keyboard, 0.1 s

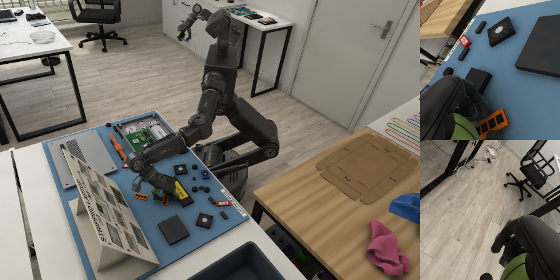R -125 747 1967, 0 100 0, -83 0 -56, 17, tips 17 24 107, 17 70 108, 7 43 74, -10 40 66, -21 39 59. L -113 947 741, 0 100 -1, -100 0 1, 10, tips 17 -28 106, 18 -63 108, 6 -43 73, -10 -40 65, -22 -40 58. Base. Camera 954, 5 64 77, 100 -7 0

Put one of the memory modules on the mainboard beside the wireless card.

L> r4 x10 thumb 0 -1 0 index 1 1 0 middle 0 0 -2 ring 0 0 -1 little 1 0 -1
